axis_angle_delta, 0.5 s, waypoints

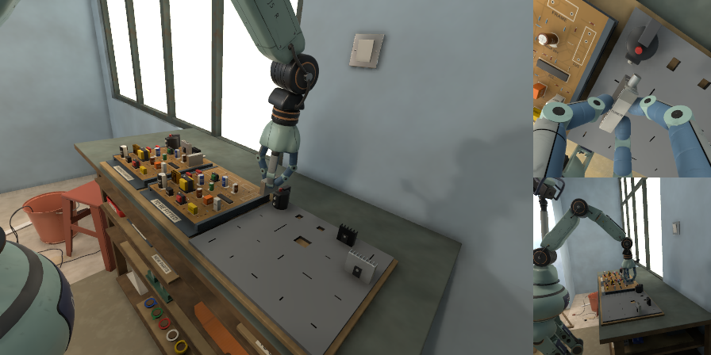R 503 -47 928, 0 10 -100, 0 -100 -10, 16, tips 0 -19 146, 11 8 146, -13 9 146. Base. Camera 64 -404 1197, 69 59 -42, 68 -73 9

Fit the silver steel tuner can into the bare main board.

position: 1.5 7.7 -4.2; rotation: 0.90 0.42 -0.05 0.2; gripper: 0.2; thumb: 0.0 0.5 -0.2; index: -0.3 -0.4 -0.2; middle: 0.1 -0.4 -0.1
base: -0.1 0.0 0.0
